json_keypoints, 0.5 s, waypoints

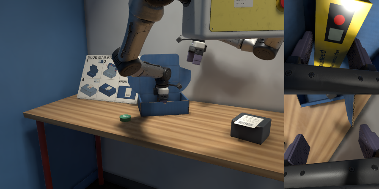R 550 -58 259, 1 21 -98, 100 -3 0, 94. L 550 112 28, 7 0 -100, -100 4 -7, 67. Camera -689 383 437, 96 -12 -27, -14 -99 -2
{"right": {"points": [549.4, -83.4, 376.2, 493.1, -56.2, 259.0, 607.1, -59.5, 259.0]}, "left": {"points": [542.3, 112.4, 147.5, 506.8, 113.9, 24.9, 593.3, 110.5, 30.6]}}

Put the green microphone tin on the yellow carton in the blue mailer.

{"right": {"points": [549.4, -83.5, 376.3, 493.2, -56.3, 259.0, 607.1, -59.6, 259.0]}, "left": {"points": [534.0, 114.0, 212.3, 498.8, 115.4, 89.7, 585.3, 112.3, 95.5]}}
